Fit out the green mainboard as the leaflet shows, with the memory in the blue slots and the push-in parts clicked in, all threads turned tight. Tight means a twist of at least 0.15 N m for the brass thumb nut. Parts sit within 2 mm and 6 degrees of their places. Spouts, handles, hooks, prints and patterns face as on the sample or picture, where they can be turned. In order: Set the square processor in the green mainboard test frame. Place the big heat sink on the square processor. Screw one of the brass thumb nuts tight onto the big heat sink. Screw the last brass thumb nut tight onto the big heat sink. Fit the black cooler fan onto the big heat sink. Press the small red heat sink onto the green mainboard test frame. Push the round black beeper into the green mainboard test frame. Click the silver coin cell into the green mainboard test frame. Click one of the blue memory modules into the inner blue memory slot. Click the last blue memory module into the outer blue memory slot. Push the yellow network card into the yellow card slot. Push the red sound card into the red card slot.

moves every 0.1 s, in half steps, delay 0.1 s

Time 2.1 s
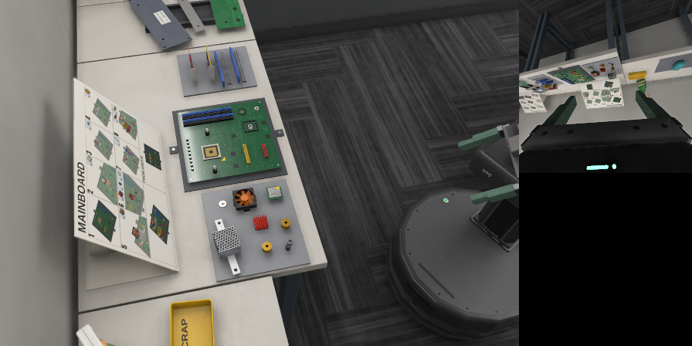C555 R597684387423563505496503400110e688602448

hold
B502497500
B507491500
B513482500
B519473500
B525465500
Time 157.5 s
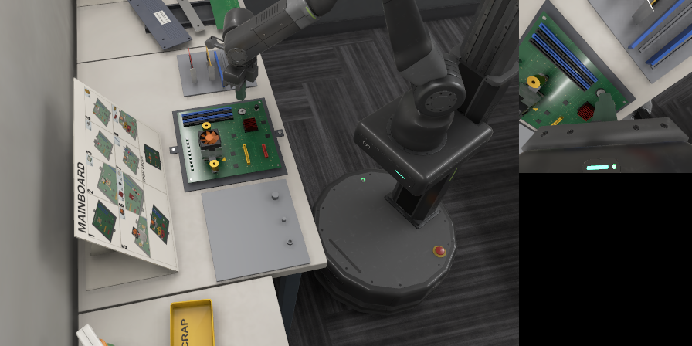C555 R487742492500600500545501590006e551619474

R491482555502536500500
R493488556502536500504
R495494556500536500507
R493498556500534500500
R493500556500534500503
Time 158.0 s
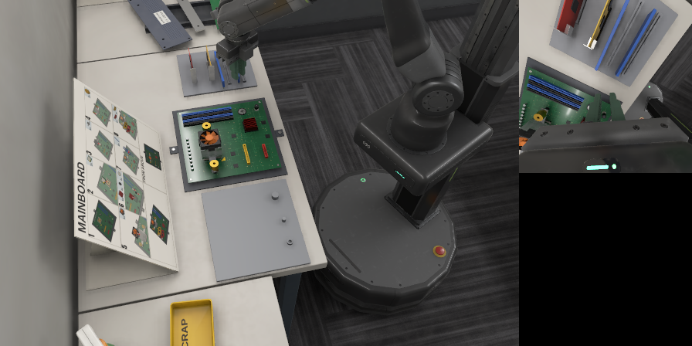C555 R485737510500600500575500566015e550620483

R493500556500536500500
R495502554502534500503
R496504548502532500500
R495504542500528500500
R496504536500522500500
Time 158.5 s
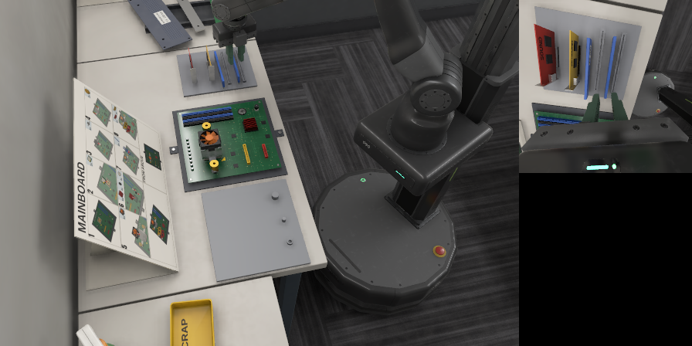C555 R483738525500600500592500539021e547623490

R496506530500520502503
R499508522500516502500
R500508518502510500500
R499508512502506500500
R500508504500504500500
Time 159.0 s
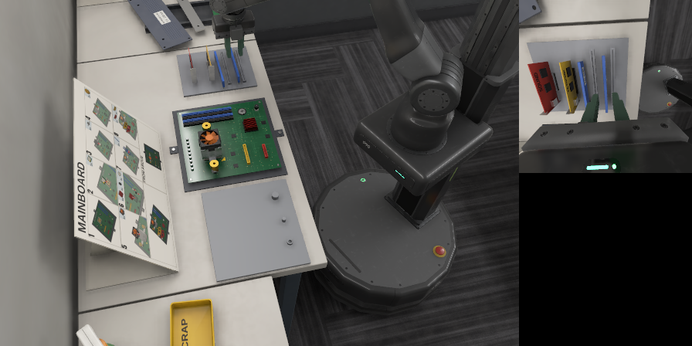C555 R482740532500600500597500525024e545626494

R502506500
hold
hold
hold
R502512500
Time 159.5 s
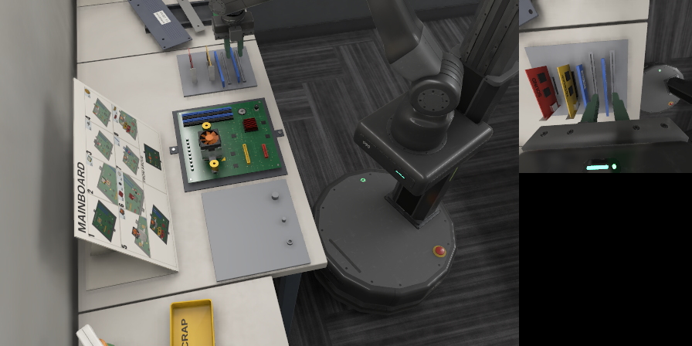C555 R481741532500600500597500524024e544626494

R502526502
R502534502500502500500
R502532502
R502530500
R502524498
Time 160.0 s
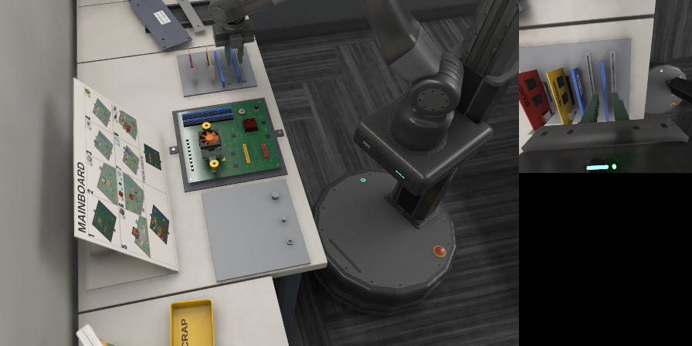C555 R481749533500600500597500523024e541629495

R502512498
hold
hold
R502500500500500500476
hold
R502498498
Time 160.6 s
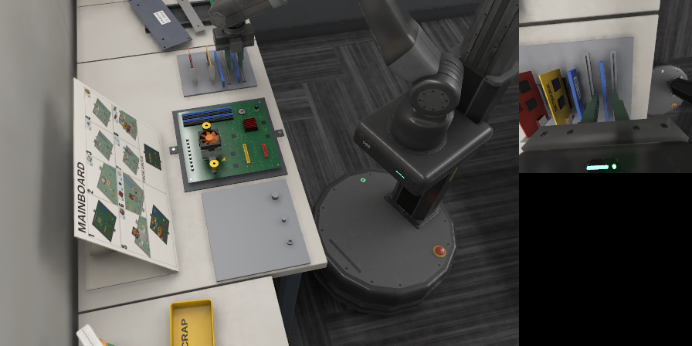C555 R481752533500600500597500523024e539631496

hold
hold
hold
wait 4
R502480500
R500458496500496500500
